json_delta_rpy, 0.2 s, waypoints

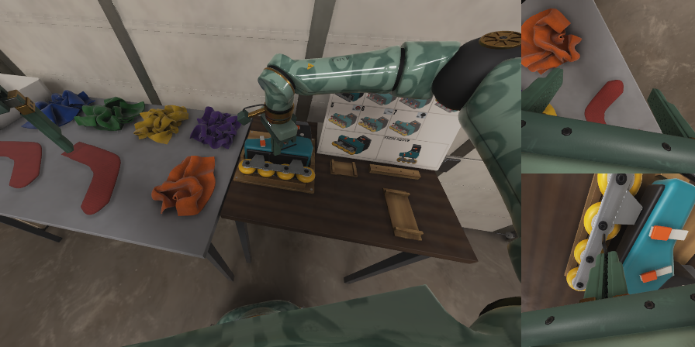R 533 -119 926, 4 -3 -100, 96 27 3, 3. L 398 320 1108, 0 0 -100, -45 89 0, 110. Base. Camera 160 -12 1316, 60 -10 -80, -16 -99 0

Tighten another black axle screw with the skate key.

{"right": {"position": {"x": 0.3, "y": 0.1, "z": -0.1}, "rotation": {"roll": -0.1, "pitch": 0.0, "yaw": -0.2}, "grip": 0.00}, "left": {"position": {"x": 0.0, "y": 0.2, "z": -0.1}}, "base": {"forward": -0.1, "left": 0.1, "turn_left": 0.0}}
